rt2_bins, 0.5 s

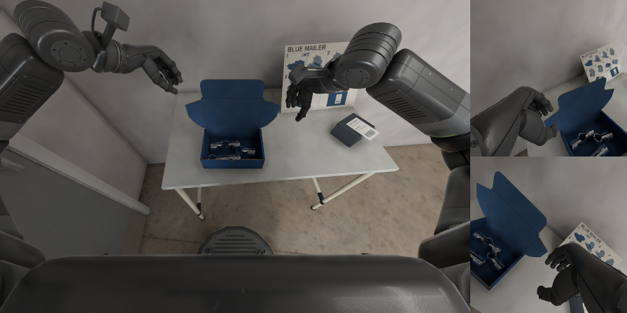R 459 -181 265, 0 0 -100, 98 18 0, 45, tips 15 17 124, 22 77 126, 4 77 126, -13 77 121, -27 79 109. L 488 167 331, 8 -46 -88, -99 7 -13, 26, tips 15 -27 124, 21 -67 125, 4 -67 125, -12 -68 121, -27 -70 109. Base. Head 0 55. Camera 83 0 591, 54 0 -84, 0 -100 0

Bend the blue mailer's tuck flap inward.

0 128 128 128 128 128 128 133 128 128 128 128 128 128 128 128 128 128 128 128 128 128 128 170 67 125 99 123 132 185 128 128 128 128 128 128 128 128 128 128 128 128 128 128 128 128 128 128 128 128
